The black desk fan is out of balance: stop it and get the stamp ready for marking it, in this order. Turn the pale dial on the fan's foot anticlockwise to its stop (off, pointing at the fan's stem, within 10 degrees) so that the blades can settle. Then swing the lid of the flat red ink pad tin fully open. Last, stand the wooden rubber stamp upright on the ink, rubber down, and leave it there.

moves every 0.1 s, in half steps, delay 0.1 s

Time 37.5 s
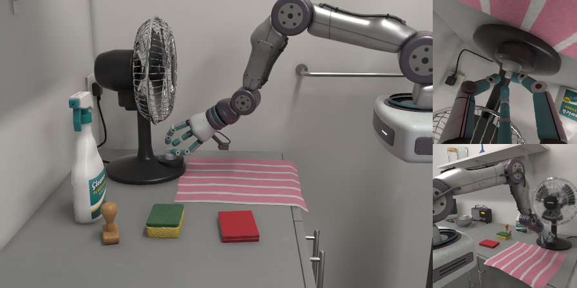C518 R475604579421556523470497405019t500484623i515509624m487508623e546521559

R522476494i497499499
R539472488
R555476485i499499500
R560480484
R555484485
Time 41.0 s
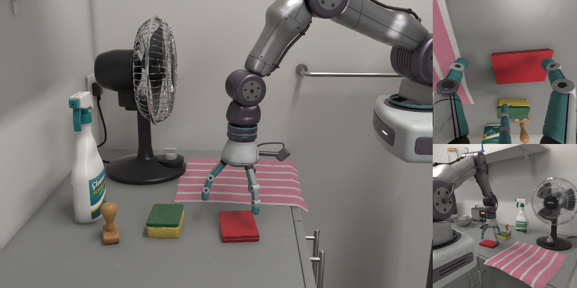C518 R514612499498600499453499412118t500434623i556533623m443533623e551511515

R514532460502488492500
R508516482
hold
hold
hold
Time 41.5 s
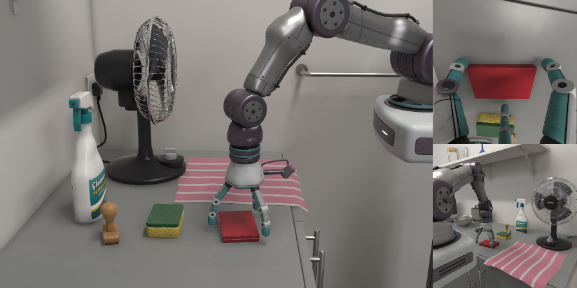C518 R515616495500600500456500410118t500434623i556533623m443533623e551516511

hold
hold
hold
hold
hold
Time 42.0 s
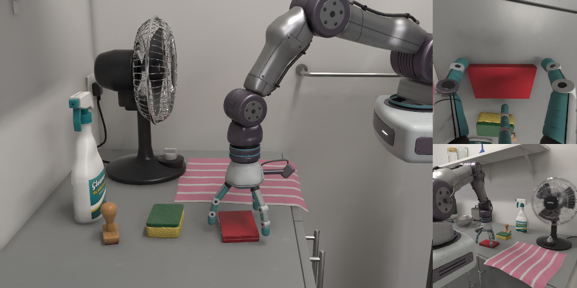C518 R515615495500600500456500410118t500434623i556533623m443533623e551516511

hold
hold
hold
hold
hold
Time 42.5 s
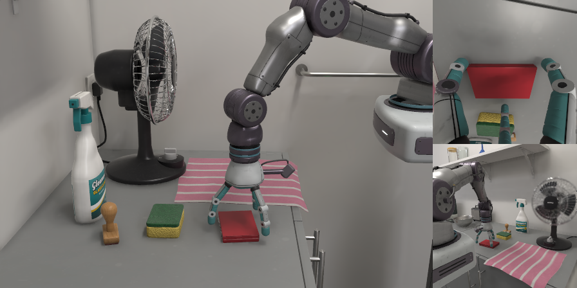C518 R515615495500600500456500410118t500434623i556533623m443533623e551516511

R502502504
R504506505
R505510507
R505510507
R505510507
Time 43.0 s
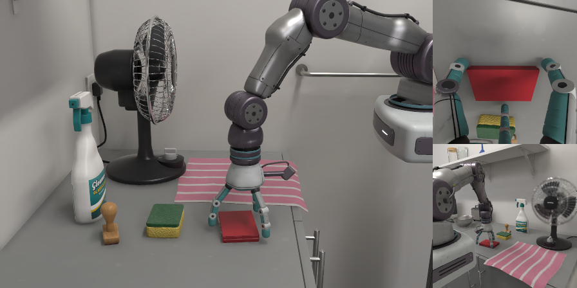C518 R516618496500600500456500410118t500434623i556533623m443533623e550517511

R504510505
R503508502
R502504501
R502504501
R501504503
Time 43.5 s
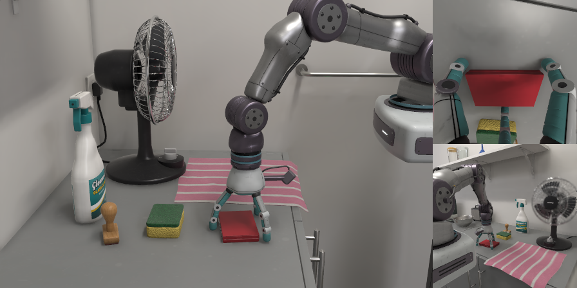C518 R516620496500600500456500410118t500434623i556533623m443533623e550518511

R501504503
hold
R502498501
hold
hold
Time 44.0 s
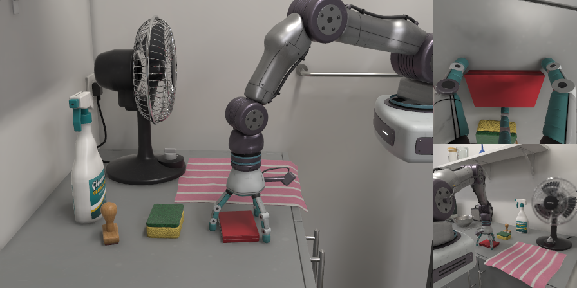C518 R516620496500600500456500410118t500434623i557533623m443533623e550519511

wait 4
R503498502
hold
hold
R501498503
hold
Rt500505499i495497500m505497500
hold
Rt500504500m505497500
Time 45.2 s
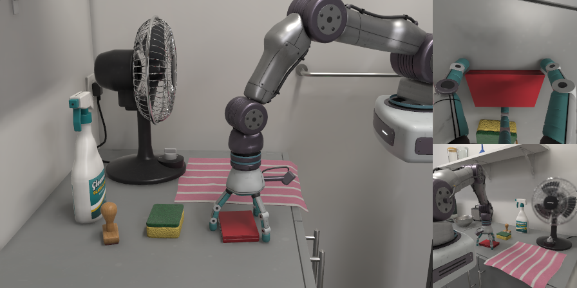C518 R516620496500600500456500410110t500438623i553531623m447531623e550519511

Rt500503500i496497500m505497500
Rt500503500i495497500m505497500
Rm505497500
Rt500503500i495497500m505497500
Rt500503500i495497500m505497500
Rt500504500i499500500m501499500
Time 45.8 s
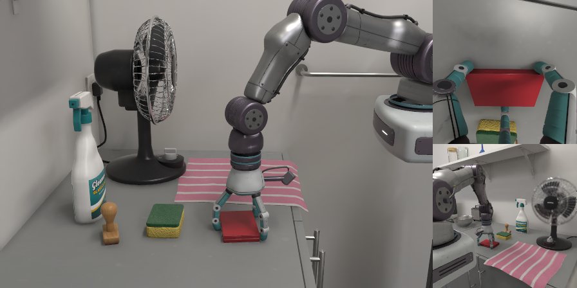C518 R516620496500600500456500410097t500443623i546527623m453527623e550519511

Rt500504500
Rt500505500
R502498501
Rt500504500
Rt500504500
hold
Rt500500501i499499501
Rt500512501i482489500m520489501
Rt500526498i465480494m537479495
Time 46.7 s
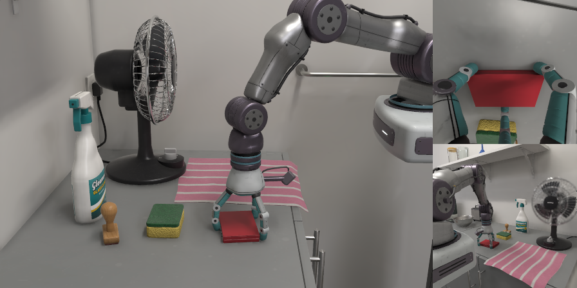C518 R516620496500600500456500410092t500449623i545526623m452528623e550519511

Rt500537492i454474484m548472485
R503498502501502498500
R506496501502502492500t500527493i466480486
R511492501504500489500t500519495i472484488
R515492502504498489500
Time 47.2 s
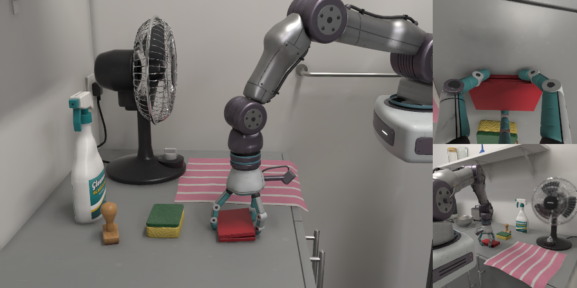C518 R516619496504600502455503411070t500468622i526515622m446531621e550519511

R517492503504498489500
R520492502505500487500
R520490502505500487500
R520490502505500487500
R517492503504500489500
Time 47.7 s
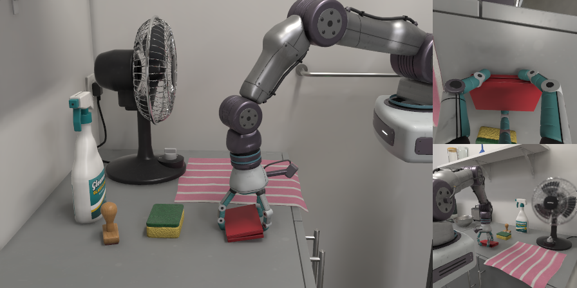C518 R521617497516598507457514411070t500468622i526515622m446531621e550521510

R515496502505500491500
R511496501504498493500
R506496501503498495500
R504498500
R504500500501500498500
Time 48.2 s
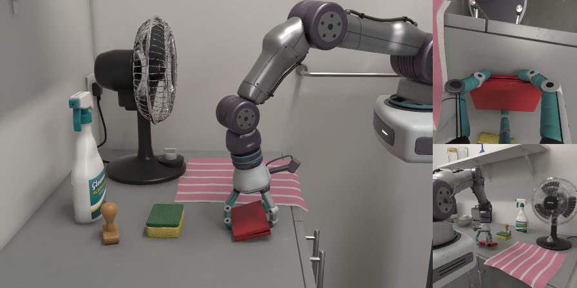C518 R523616497522597510459518411069t500468622i526515622m446531621e550522509

hold
R502498501
hold
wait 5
Rt500509498i484491494m543475495
Rt500505502i519511501m497502501
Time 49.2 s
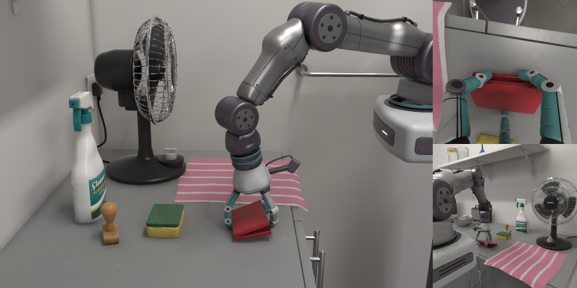C518 R523616497522597511459519411068t500471622i526515622m446531621e550522509

Rt500507503i520511501m498501502
Rt500510503i520511500m500500502
Rt500510501i520512497m500500502
Rt500508498i513507498m499500501
Rt500504495i509505499m499500501
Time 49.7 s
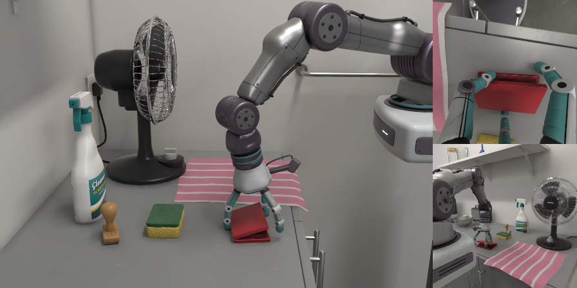C518 R524616497522597510459519411089t500478626i553530622m439535621e550522509

Rt500495494i503502500m500500501
Rt500491495
Rt500489495m503498501
Rt500494500m504498500
Rt500500504i499500501m501499499
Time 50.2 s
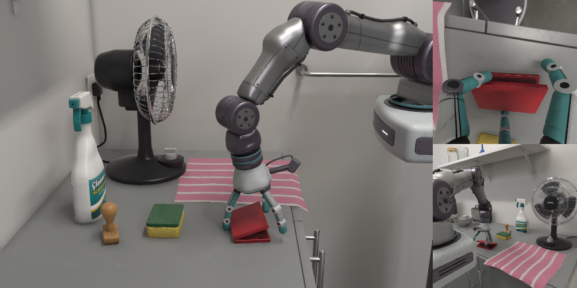C518 R523616496522597510459519411097t500469618i556532622m439535622e550522509

Rt500504504m501500498
R502500504499500502500t500504503m501499499
R498494503497500505500
R495488501494502510500m500500501
R492482502493502512500m499501501
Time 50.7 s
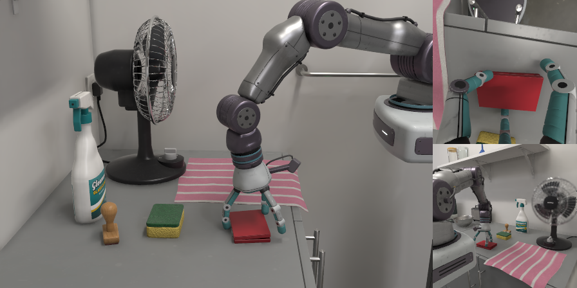C518 R523615497518598509458516411093t500473623i555532623m440534620e550520509

R490480501492500514500m499500502
R487480502491500516500m499500501
R484480500493500517500
R479482500494502515500
R478484499493500512500
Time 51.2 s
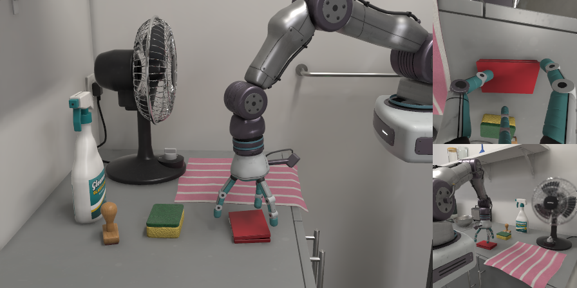C518 R517610496504600502456503410095t500473623i555532623m439535622e552513512

R477488501495500509500
R477492501497500505500
R486496501498500503500
R495498501
hold
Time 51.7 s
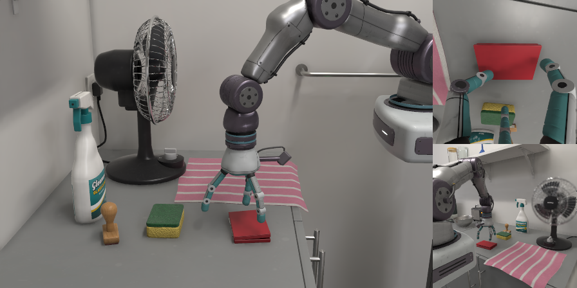C518 R513609496500600500456500410095t500473623i555532623m439535622e552512513

hold
R516502500t500483500i489494500m512493502
R526506499t500464500i499500500m506496502
R531512499t500466500i504502500m502499501
R528514500500502500500t500478499
R525516500t500491499
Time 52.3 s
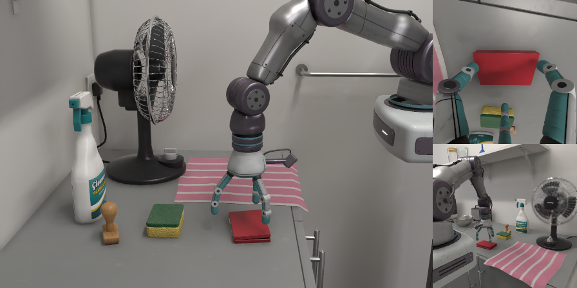C518 R518612496500600500456500410115t500438624i556532623m444533623e553511511

R521516500t500497499
R513510501
hold
hold
hold
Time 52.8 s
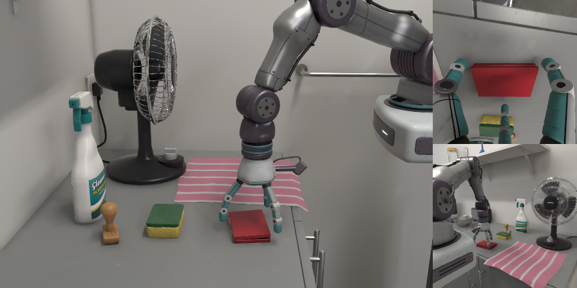C518 R521614495500600500455500411118t500435623i557533623m443533623e553512511

R503500502
R506504501
R506508501
R506510501
R506510501
R506510501
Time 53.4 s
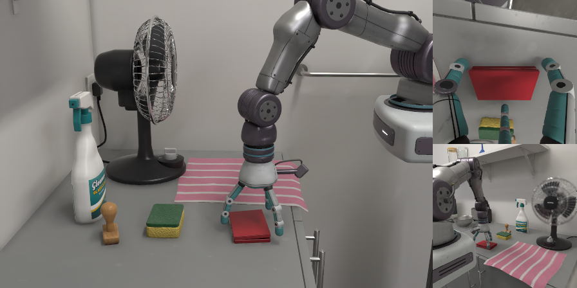C518 R522616495500600500455500411118t500435623i557533623m443533623e553513510

R506510501
R503510502
R502510501
R501510503
R501510503
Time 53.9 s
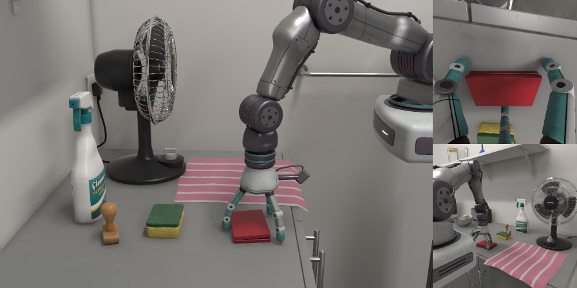C518 R522619495500600500455500411118t500435623i557533623m443533623e552515509

R501508503
R502504501
R502498501
hold
hold
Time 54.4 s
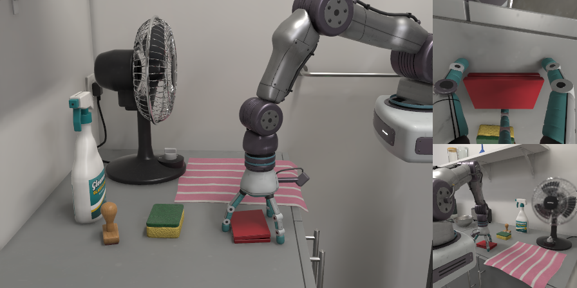C518 R522620495500600500455500411118t500435623i557533623m443533623e552515509

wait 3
Rm501499500
R502498501
hold
hold
Rt500505500i496498500m504497500
hold
Rt500505500i496498500m504498500
Rt500503500i497498500m504498500
Rt500502500i497498500m504498500
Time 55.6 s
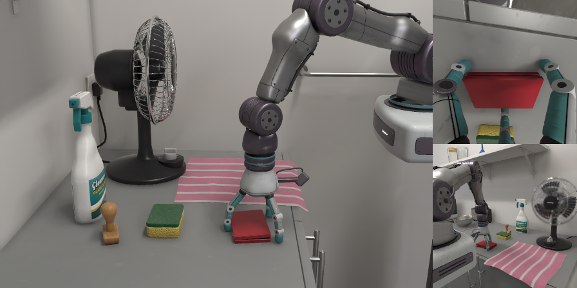C518 R522620495500600500455500411108t500440623i553530624m448530623e552515509

Rt500502500i497498500m504498500
Rt500503500i497498500m504497500
Rt500503500i497498500m505497500
Rt500503500i497498500
Rt500503500i496498500m505497500
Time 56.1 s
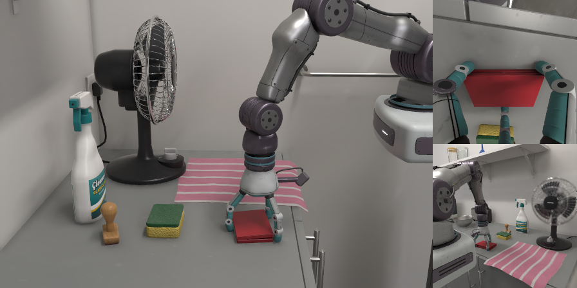C518 R522620495500600500455500411098t500444623i548528623m453527623e552515509

Rt500499500m501500500
Rt500498500i496498500
Ri496498500
Rt500501500i499500500m502499501
Rt500515500i483490500m519489500
Rt500530498i466480494m536479494
